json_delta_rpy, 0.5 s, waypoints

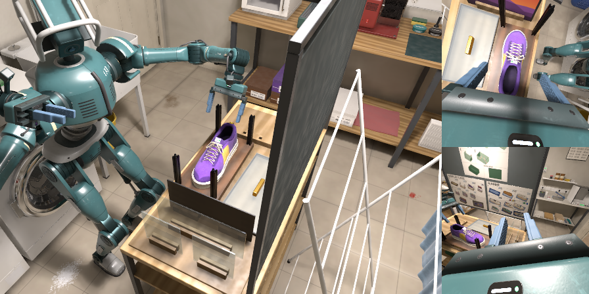R 331 -297 493, 96 27 -8, 28 -90 34, 35. L 539 177 250, -1 -50 -86, -100 0 1, 110. Base. Camera 961 -726 1028, -31 66 -69, 89 45 2

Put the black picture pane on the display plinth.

{"right": {"position": {"x": -0.2, "y": 0.1, "z": 0.1}}, "left": {"position": {"x": 0.0, "y": 0.2, "z": -0.4}}, "base": {"forward": 7.7, "left": 16.8, "turn_left": 1.0}}
